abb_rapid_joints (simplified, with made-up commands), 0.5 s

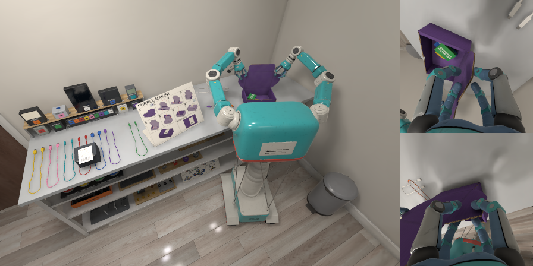R joints 95 54 -58 65 -69 94 14, 585 -213 190, 2 41 -91, -92 -35 -18, 30, tips 0 -22 123, 21 0 123, 0 21 123, -22 0 123. L joints 103 37 -66 57 112 -88 -68, 588 72 188, 0 -41 -91, 39 84 -38, 30, tips 0 22 123, 22 0 123, 0 -21 123, -21 0 123. Torso joints 298. Base. Camera -757 461 973, 68 -2 -73, -4 -100 0
T_ROB_R: MoveAbsJ [94.8,53.6,-58.4,64.7,-69.1,94.2,13.7], v10, fine, tool0;
T_ROB_R: g_MoveTo 29.5;
T_ROB_R: Set_thumb [0.0,-21.6,123.1];
T_ROB_R: Set_index [21.2,0.0,123.2];
T_ROB_R: Set_middle [0.0,21.3,122.8];
T_ROB_R: Set_ring [-21.7,0.0,123.3];
T_ROB_L: MoveAbsJ [103.1,37.1,-65.8,57.1,112.3,-87.7,-67.9], v10, fine, tool0;
T_ROB_L: g_MoveTo 30.0;
T_ROB_L: Set_thumb [0.0,21.9,123.1];
T_ROB_L: Set_index [21.7,0.0,123.2];
T_ROB_L: Set_middle [0.0,-21.4,123.3];
T_ROB_L: Set_ring [-21.5,0.0,123.3];
Set_torso [298.1];
Set_base [0.0,0.0,0.0];

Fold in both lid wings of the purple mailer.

T_ROB_R: MoveAbsJ [95.5,60.1,-61.7,80.1,-70.5,85.9,63.9], v150, fine, tool0;
T_ROB_R: g_MoveTo 29.9;
T_ROB_R: Set_thumb [0.0,-21.7,123.1];
T_ROB_R: Set_index [21.5,0.0,123.3];
T_ROB_R: Set_middle [0.0,21.7,122.8];
T_ROB_R: Set_ring [-22.0,0.0,123.4];
T_ROB_L: MoveAbsJ [105.7,42.7,-71.3,71.8,111.2,-79.3,-16.8], v150, fine, tool0;
T_ROB_L: g_MoveTo 30.2;
T_ROB_L: Set_thumb [0.0,21.8,123.1];
T_ROB_L: Set_index [21.7,0.0,123.5];
T_ROB_L: Set_middle [0.0,-21.8,123.5];
T_ROB_L: Set_ring [-21.8,0.0,123.4];
